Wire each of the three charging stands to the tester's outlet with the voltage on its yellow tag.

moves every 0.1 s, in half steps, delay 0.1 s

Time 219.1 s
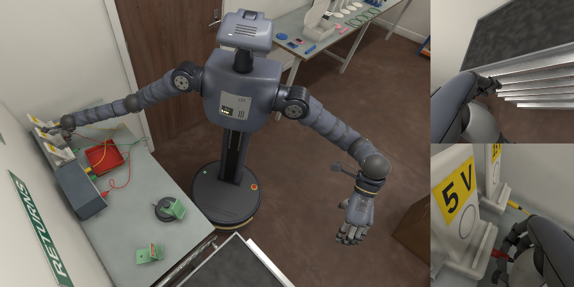C553 R311767464484598489441499581002t518535606i519558608m506545562r490543556l478542550e410711473 L609696323500600500532500595096t515512623i521394624m504394625r487393622l472396602e653696399

Rt500496500i499503500
R500500500t499488501i498513500m500499505r500498504l500499503
R503494502t498486500i498519499m500499506r500499504
R505486503t497487501i498515500m500500506r500498507l501498506
R506478502t499493500i499507500m500500506l500499503
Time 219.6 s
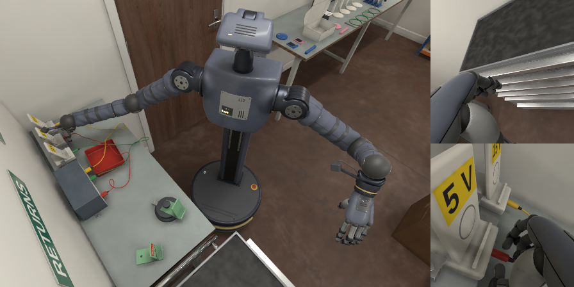C553 R311766464484598489441499581022t516522606i517573607m506544567r490542559l478541553e411711474 L609696323500600500532500595096t515512623i521394624m504394625r487393622l472396602e653696399

R510470504m500500505r500500504
R517460504m500499505r500500502l500500502
R528452504r500500502e515506543
R543444504r500500502
R552440504r500500502l501500502
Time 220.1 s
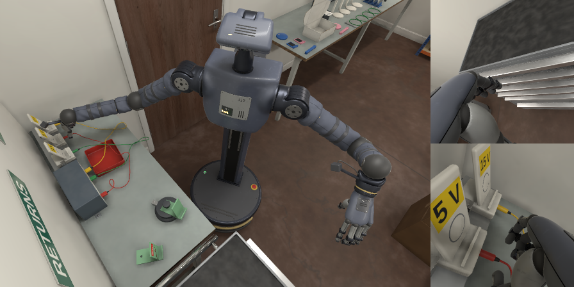C553 R316756465484598489441499581028t516517606i516577608m506544574r490541565l478540557e414713483 L609696323500600500532500595096t515512623i521394624m504394625r487393622l472396602e653696399

R553442503
R548448502
R543456504
R536464504
R528472501
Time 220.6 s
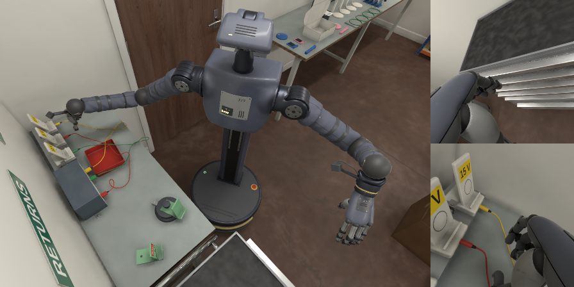C553 R330741466484598489441499581028t516517606i516577608m506544574r490541566l479540559e420716491 L609696323500600500532500595096t515512623i521394624m504394625r487393622l472396602e653696399

R521480501
R512490500
R503496499
hold
hold
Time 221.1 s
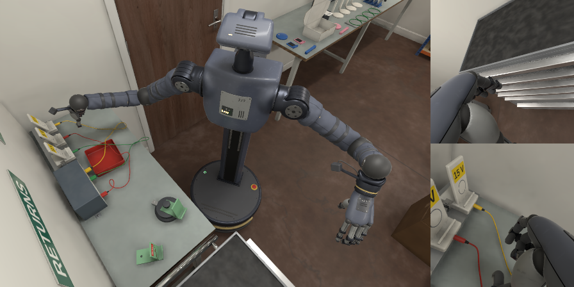C553 R333738466484598489441499581028t516517606i516577608m506544574r490541566l479540559e420716492 L609696323500600500532500595096t515512623i521394624m504394625r487393622l472396602e653696399

hold
hold
hold
hold
hold
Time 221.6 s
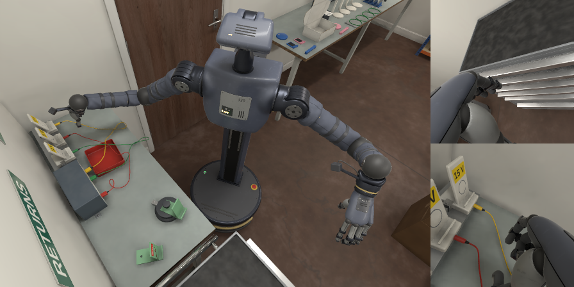C553 R333738466484598489441499581028t516517606i516577608m506544574r490541566l479540559e420716492 L609696323500600500532500595096t515512623i521394624m504394625r487393622l472396602e653696399

hold
hold
hold
hold
hold
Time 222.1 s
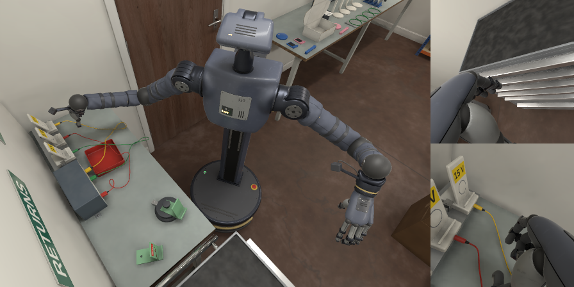C553 R333738466484598489441499581028t516517606i516577608m506544574r490541566l479540559e420716492 L609696323500600500532500595096t515512623i521394624m504394625r487393622l472396602e653696399

done
